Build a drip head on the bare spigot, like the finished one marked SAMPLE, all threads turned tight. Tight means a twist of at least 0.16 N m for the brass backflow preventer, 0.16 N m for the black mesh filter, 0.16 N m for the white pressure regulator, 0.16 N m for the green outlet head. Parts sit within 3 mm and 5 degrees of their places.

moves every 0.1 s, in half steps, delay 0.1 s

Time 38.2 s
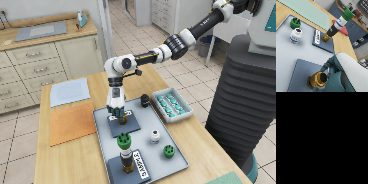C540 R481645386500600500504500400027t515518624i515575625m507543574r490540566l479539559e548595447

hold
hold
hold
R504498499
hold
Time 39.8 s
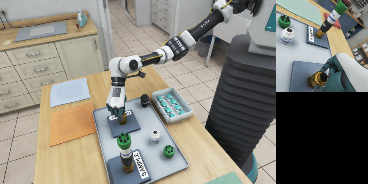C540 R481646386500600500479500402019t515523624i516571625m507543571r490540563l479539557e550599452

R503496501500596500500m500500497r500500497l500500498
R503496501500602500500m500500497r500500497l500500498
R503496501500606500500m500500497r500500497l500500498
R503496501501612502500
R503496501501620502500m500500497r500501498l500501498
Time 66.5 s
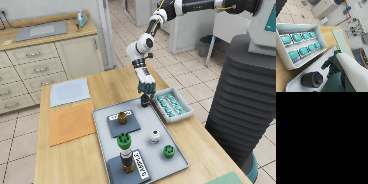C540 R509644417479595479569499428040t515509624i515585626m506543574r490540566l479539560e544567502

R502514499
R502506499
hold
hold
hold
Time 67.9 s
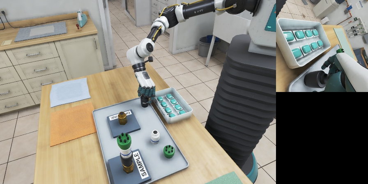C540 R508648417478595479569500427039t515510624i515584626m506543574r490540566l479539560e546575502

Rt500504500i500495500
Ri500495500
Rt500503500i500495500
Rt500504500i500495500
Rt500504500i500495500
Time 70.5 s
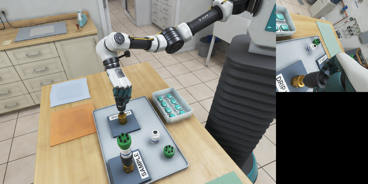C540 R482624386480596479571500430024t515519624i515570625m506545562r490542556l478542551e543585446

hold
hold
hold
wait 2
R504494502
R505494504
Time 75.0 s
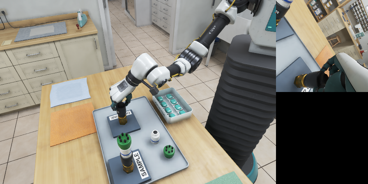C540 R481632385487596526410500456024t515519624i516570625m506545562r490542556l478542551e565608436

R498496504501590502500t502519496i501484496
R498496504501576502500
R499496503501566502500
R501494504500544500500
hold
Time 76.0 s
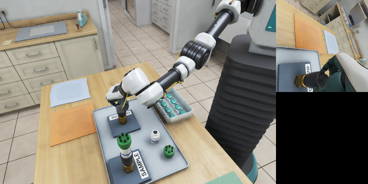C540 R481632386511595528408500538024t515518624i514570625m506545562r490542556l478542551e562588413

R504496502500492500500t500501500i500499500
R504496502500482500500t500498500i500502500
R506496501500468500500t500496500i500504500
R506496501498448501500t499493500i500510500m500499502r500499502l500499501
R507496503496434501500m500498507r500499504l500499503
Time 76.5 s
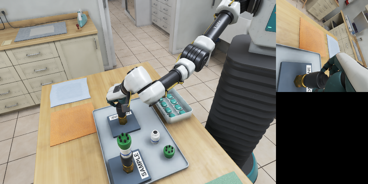C540 R481632386507595529403500523030t516515624i514573625m506545562r490542556l478542551e563593417

R508496505493422500500t500498500i501506500m500498507l500498506
R509496503489412498500t500501500m500499507r500499506l501499505
R507496503488404496500t500502500m500500505r500499505l500500502
R507494503487398494500m500501504r500499505l501500502
R505494504487400492500r500500502l500500502
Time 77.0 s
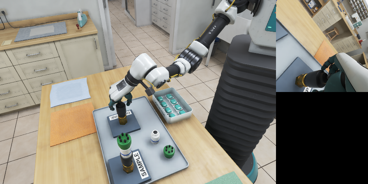C540 R481632386489597521412500453035t515512624i515581625m506543572r490540564l478540556e564608437

R505496504488404489500r500500502
R502496503488408486500l500500502
R501494502492414484500
R500494500493418483500
R500496500496420483500
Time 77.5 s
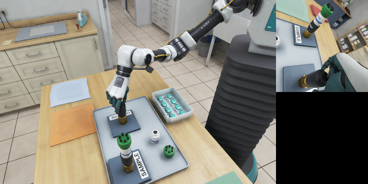C540 R481632386491600503478501403035t515512624i515581625m506544574r490540566l478540559e550600456

R500496500498426487500
R502494499499436491500
R504494499500446493500
R506494501501458494500
R506494501501476497500
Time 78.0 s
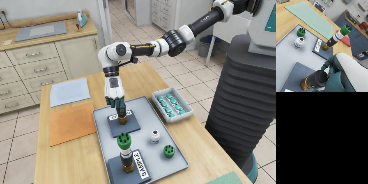C540 R481632386499600500526500403035t515512624i515581625m506544574r490540566l478540559e545588445

hold
hold
hold
hold
R506496501500502500500t500505500i500495500
hold
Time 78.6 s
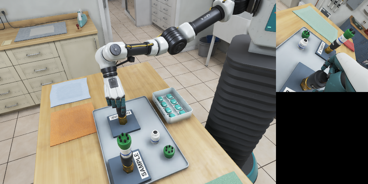C540 R481632386500600500532500405035t515512624i515581625m506544574r490540566l478540559e543583440

R506496501500504500500i500495500
R504494502500508500500t500504500i500495500
R504494502500516500500t500504500i500495500
R504496502500526500500t500504500i500496500
R504498502501548502500t500501500i500499500
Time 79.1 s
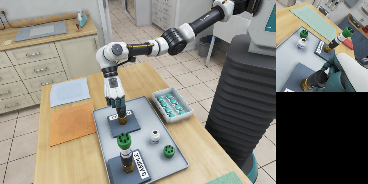C540 R481631386500600500527500404026t515518625i515574625m506544574r490540566l478540559e544585442

R504496502501568502500t501507499i500493499m500500499r500500499l501500499
R504496502498582501500t502514497i501486497m500500497r500500497l501500497
R504496502497590499500t502519496i502481496
R503496501498596501500t502517496i502481495m500500497r500500497
R504496499500602500500t502518496i502480495m500500497r500500497l500500498
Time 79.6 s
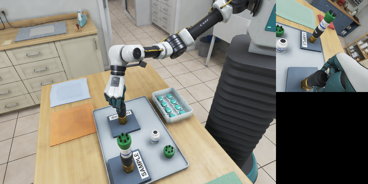C540 R481632386500600500464500407023t515521624i515573625m507544571r490540564l479540557e551601457

R504496499500608500500m500500497r500500497l500500498
R503496501500616500500i503480495m500500497r500500497l500501498
R503496501500624500500m500500497r500500497l501501498
R503496501500628500500
R504496499501628502500m500500497r500501497l500501498
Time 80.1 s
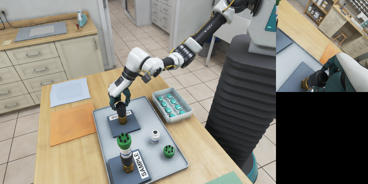C540 R481632386500600499403500476023t515521624i515572625m507544566r490540559l479541554e562609442

R504496499503624501500
R504496499502616499500
R504496499502598499500m500501498r499501499l500501499
R504496499502580499500
R503494501502570499500
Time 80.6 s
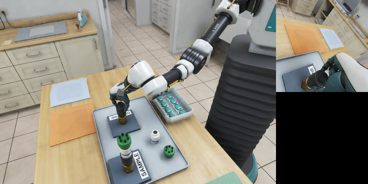C540 R481632386499600499419500559023t514520624i515572625m507544564r490541557l478542552e564599422

R503494501500546500500t504519496r500502499
R504494499500522500500
hold
hold
hold
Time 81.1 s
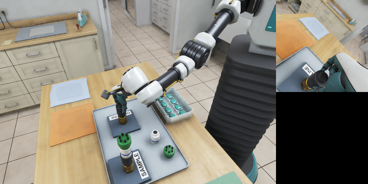C540 R481632386499600500443499582023t514520624i515572625m507545562r490543556l478542551e561587414

R503494501499498498500t502511498i501489498
R503494501501494497500t500501500i500499500
R503496501501482497500t500498500i500502500
R504496499499466498500t500496500i500504500
R504496502500442500500t500496500
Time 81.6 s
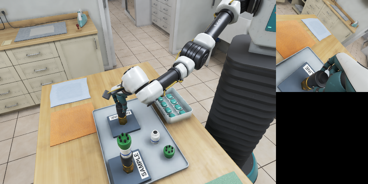C540 R481632386500600500437499578026t514519624i515574625m507545562r490543556l478542551e562589414

R505496504500420500500
R504496502500406500500m500499502r500499501l500499501
R503496501500390500500t501500500i500501500m500499506r500500503l500500503
R503496501500380500500r500499504l500499504
R503496501500372500500m500500506r500497505l501498506
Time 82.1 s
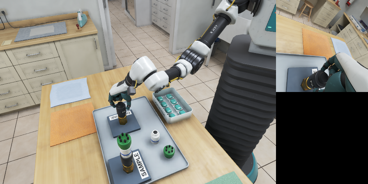C540 R481632386500600500401500514030t514515624i515577625m507544566r490543558l478542553e564606431

R503496501500374500500m500500506r500498506l501497504
R503494501500380500500l500499502
R504496499499386498500m500500503r500501503l500500502
R503494498499390498500m500500502r500500502l500500502
R502496499499396498500
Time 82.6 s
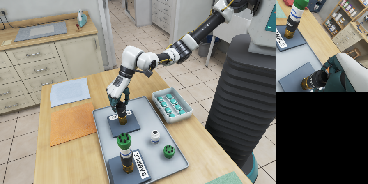C540 R482632386499600501437501422030t515516624i515577625m507544573r490541565l478540558e555606455

R500494500499402498500
R501494502499406498500
R503494501499418498500
R504496499499430498500
R506496498500440500500
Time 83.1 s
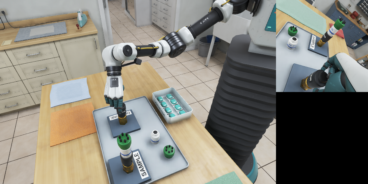C540 R481632386500600501510501400030t515516624i515577625m507544574r490540566l478539560e546593450

R506494501500460500500
R506494501
hold
hold
R505494504t500505500i500495500
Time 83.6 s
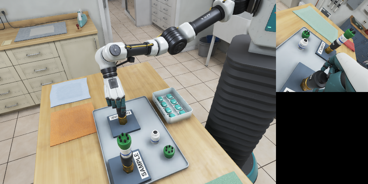C540 R481632385500600500532500405030t515516624i515577625m507544574r490540566l478539560e543583439

R507496503500502500500
R507496503500504500500t500505500i500495500
R506496501498508501500t501500500
R504496502498516501500t501506499i501493499m500500499l501500499
R504496502500528500500t502514497i502486497m500500497r500500497l501500497
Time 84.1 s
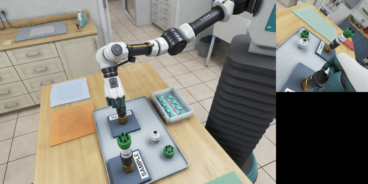C540 R481632386500600500529500404025t514518625i515573626m507544574r490540566l478539560e544584441

R502496503500548500500t502520496i502482496
R504496502500568500500m500500497r500500497
R504496502500582500500t503519496i502481495m500500497r500500497l501500498
R504496502500590500500m500500497l501501498
R503496501498598501500m500500497r500500497l501501498
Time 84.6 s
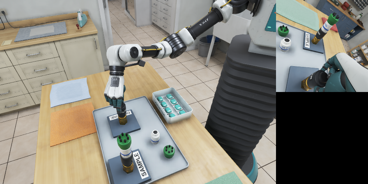C540 R481632386500600500480500402022t514521624i515573625m507544570r490540562l479539556e548596454

R504496499498602501500m500500497r500500497l500500498
R504496499500608500500
R503496501500616500500m500500497r500501497l500500498
R503496501500624500500
R503496501500628500500m500500497l500501498
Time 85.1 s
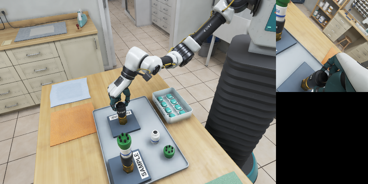C540 R481632386500600499410500456022t515521624i516572625m507544565r490540558l479540553e558608452

R504496499502626499500
R504496499503624501500m500501498r499501499l500501499
R504496499503616501500
R504494499503596501500
R506494501502578499500r500502499l500501500
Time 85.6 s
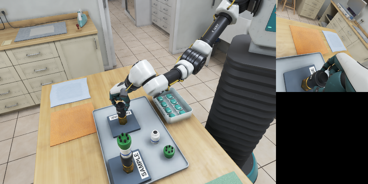C540 R481632386499600499415499553023t515521624i515572625m507545563r490542556l478541551e564602426

R504496502501568497500
R504494502500548500500
hold
hold
hold
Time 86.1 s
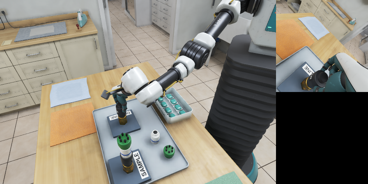C540 R481632386499600500443499582023t515521624i516572625m507545562r490543556l478542551e562588414

hold
R503494501500498500500t502516497i502484497
R503494501500494500500t501507499i501493499
R503496501500482500500t500499500i500501500
R504496502500466500500t500497500i500503500
R504496502500442500500t500496500i500504500
R504496502500422500500
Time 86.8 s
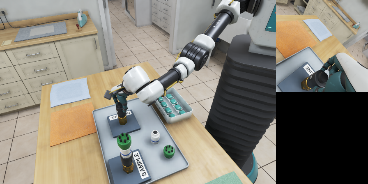C540 R481632386499600500434499575026t515519624i515574626m507545562r490543556l478542551e562592416

R503498501500406500500m500500501r500499501l500500501
R503498501500388500500m500499505r500498504l501498503
R501496502500378500500m500499506r500499503l501497504
R503494501500372500500m500500506r500498506l500499504
R503494501500374500500m500500506r500499504l500499502
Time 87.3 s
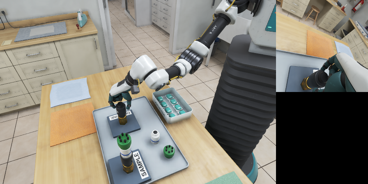C540 R481632386500600500400500492030t515516624i516577626m507544568r490542559l479540554e562609443

R504496499500378500500m500500505r500500504l500500502
R503496501499386498500m500499504r500500503
R502496499499390498500l501500502
R502496499499396498500r500500502
R503496501499402498500r500500502l500500502
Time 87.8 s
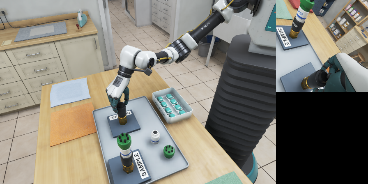C540 R481632386499600501444501417029t515516624i516577626m507543574r490541564l478540557e553603457

R503494501499406498500l500500502
R503494501499418498500
R503494498499430498500
R504496499500440500500
R506494501500460500500
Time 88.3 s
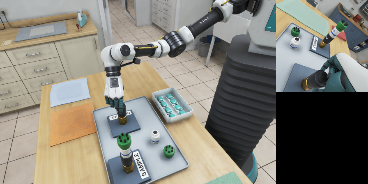C540 R481632386500600500520500402029t515516624i516577626m507543574r490541566l478539560e544586443

hold
R505496504500496500500
hold
hold
hold
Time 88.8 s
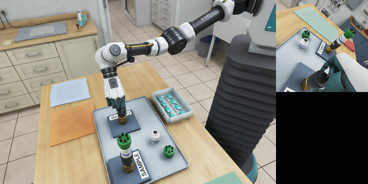C540 R481632386500600500533500405029t515516624i516577626m507543574r490541566l478539560e543583439

R504496499501502502500t500505500i500495500
hold
R506496501500504500500t500505500i500495500
R506496501500508500500t499500500i500499500
R506496501500516500500t500507499i500493499m500500499r500500499l500500499
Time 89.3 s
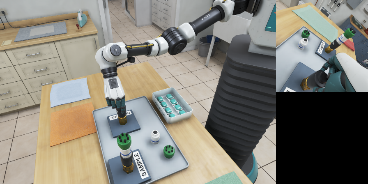C540 R481632386500600500531500405025t515519625i515573626m507543574r490541566l478539560e544583440

R504496502500526500500t501514497i501486497m500500497r500500497l500500497
R504496502500548500500t503520495i502481495l501500497
R504496502498568501500t503519496m500500497r500500497
R504496502498584501500t503520496i502481495m500500497r500500497l501501498
R504496502498590501500m500500497r500500497l501501498
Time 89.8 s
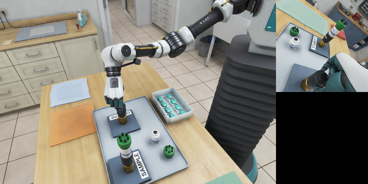C540 R481632386500600501501501400022t515520624i515572625m507543571r490541563l479539557e546593451

R506496501500596500500m500500497r500500497l500500498
R504496499500600500500m500500497r500500497l500500498
R504496499500606500500
R503496501500616500500t503519496m500500497r500501497l500501498
R503496501500624500500
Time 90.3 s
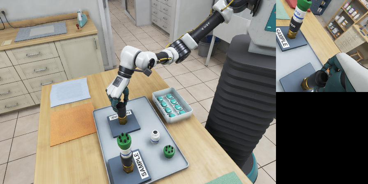C540 R481632386500600500428500431022t515521624i515572625m507543566r490540559l479540553e556606455

R504496499500628500500
R504496499501626502500m500501498r499501498l500501499
R504496499503626501500
R504496499503616501500
R504494499502598499500
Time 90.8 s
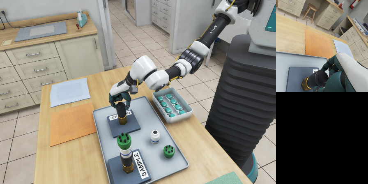C540 R481632386499600499407500538023t515521624i515572625m507544563r490542556l478542551e564602426

R504494499502580499500
R504494499502568499500
R506494501502548499500
hold
hold
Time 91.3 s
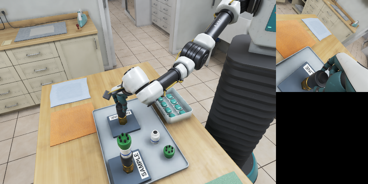C540 R481632386499600500442499581023t514521624i515572625m507544563r490542556l478542551e562588414

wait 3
R504494499
hold
hold
R504494499498498501500t501511498i501489498r500501500
R504494499498494501500t500501500i500499500r500500499
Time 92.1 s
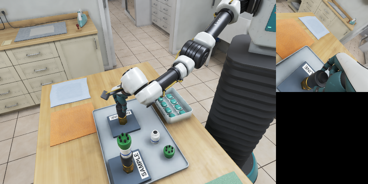C540 R481632386500600501443500582023t515521624i515572625m507544563r490542556l478542551e561587413

R504494499500482500500t500498500i500502500r500499500
R504494502500468500500t500496500i500503500r500499500
R504496502500442500500t500495500i501503500
R502496503500420500500r500501500
R502498503500404500500
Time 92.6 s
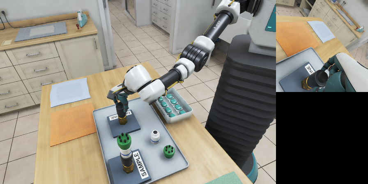C540 R482632386500600500427500568028t515517624i514577626m507544563r490541556l478542551e563595419

R502496503500390500500m500499504r500500503l500498502
R503496501500380500500m500499506l500499503
R503496501500372500500t500501500m500500506r500498507l501498506
R503496501500372500500m500500506
R503496501498378501500m499500506l500500503
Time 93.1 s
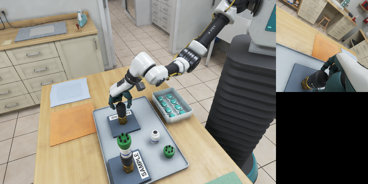C540 R481632386500600501402500481030t515515625i515578626m507543568r490541560l478540555e562609442

R502494499497384499500r500500502l500500502
R503496501499392498500r500500502l500500502
R503494501499396498500m500500501
R503496501499402498500
R500494500499406498500r500500501
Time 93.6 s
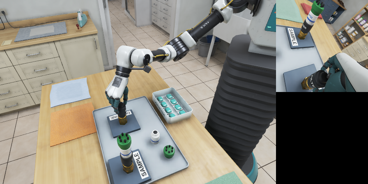C540 R482632386499600501460501408030t515516625i515578626m506543574r490540565l478539559e551601457

R502496499499418498500
R504494499500432500500
R506494501500442500500
R504494502500460500500
hold
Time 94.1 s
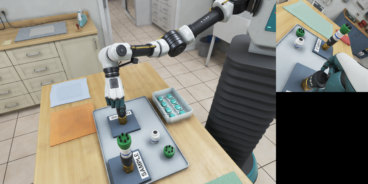C540 R481632386500600500524500403030t515516625i515578626m506543574r490540566l478539559e544587443

hold
hold
hold
hold
hold
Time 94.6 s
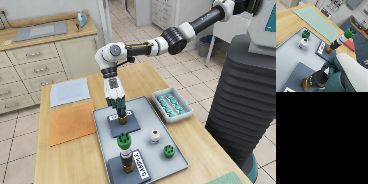C540 R481632386500600500532500405030t515516625i515578626m506543574r490540566l478539559e543583439

R506496501
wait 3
Rt500505500i500495500
R505496504500502500500
R505496504500504500500t500505500i500495500
R506496501498506501500t500499500
R506496501498514501500t501506499i501492499m500500499r500500499
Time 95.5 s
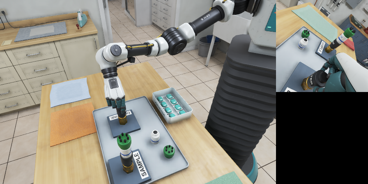C540 R481632386500600500530500405025t515519625i515575626m506543574r490540566l478539559e544584440

R504496502500526500500t501514497i501485497m500500497r500500497l501500498
R502496503501550502500t502520495i502481495
R504496502500568500500m500500497r500500497l501500497
R504496502498582501500t502519496i502480495m500500497r500500497
R504496502498590501500m500500497r500500497l501500498
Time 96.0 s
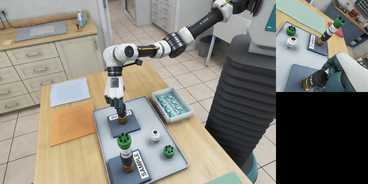C540 R481632386500600500494500400022t514521624i515573625m506543571r490540563l479540557e546594451

R503496501500598500500m500500497r500500497l500500498
R503496501500602500500i502480495m500500497r500500497l500500498
R503496501500608500500
R503496501500616500500m500500497r500501498l500501498
R503496501500624500500
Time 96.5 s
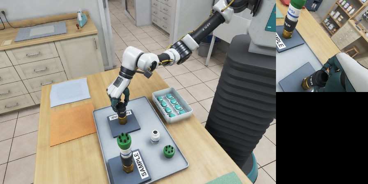C540 R481633386500600500421500438022t515521624i515573625m506543566r490540559l479540554e556606455

R503496501501628502500
R504496502501626502500m500501498r500501498l500501498
R504496502503624501500
R504496502502618499500
R504494502502598499500t502519496m500501499r499502499
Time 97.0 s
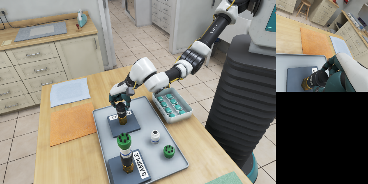C540 R481633386500600500412500547022t515521624i515572625m506544563r490541556l478541551e564602426

R504494502501580502500
R504494502501568502500
R504494502500546500500
hold
hold
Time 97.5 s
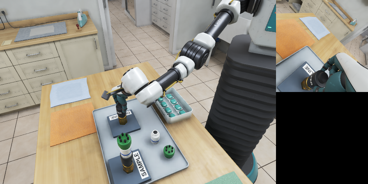C540 R481633386500600500444500583023t515521624i515572625m506545562r490543556l478541551e561587414

hold
R504494502500498500500t501510498i501490498
R504494502500494500500t499500500i500501500
R504496502500482500500t500498500i500502500
R504496502500466500500t500496500i500504500
R504496502500442500500t500496500i500504500
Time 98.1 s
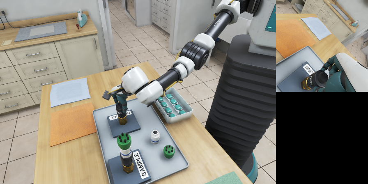C540 R481633386500600500437500578026t515518625i515574625m506545562r490543556l478541551e562589415

R503496501500422500500
R503498501500406500500t500499500i500501500m500499504r500500503l500500502
R503496501498392501500m500498507r500499504l500499503
R503496501498382501500m500499508r500498507l501498506
R503496501500376500500m500499507
